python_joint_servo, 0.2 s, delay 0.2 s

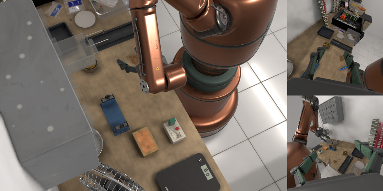R joints 50 53 -1 118 -59 68 -25, 425 -72 482, 3 97 -23, 100 -3 4, 138. L joints 147 42 108 132 -108 -96 19, 312 408 300, 66 -43 -62, -53 -85 2, 72. Torso joints 309. Camera 96 1083 1514, 9 -41 -91, -95 -32 5
right.servo_j([0.872, 0.932, -0.012, 2.054, -1.036, 1.195, -0.435])
right.gripper.move(0.138)
left.servo_j([2.558, 0.731, 1.878, 2.307, -1.881, -1.668, 0.327])
left.gripper.move(0.072)
torso.move(0.309)

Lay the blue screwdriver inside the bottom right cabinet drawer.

right.servo_j([0.873, 0.932, -0.013, 2.053, -1.035, 1.195, -0.435])
left.servo_j([2.440, 0.792, 2.160, 2.278, -1.954, -1.545, 0.052])
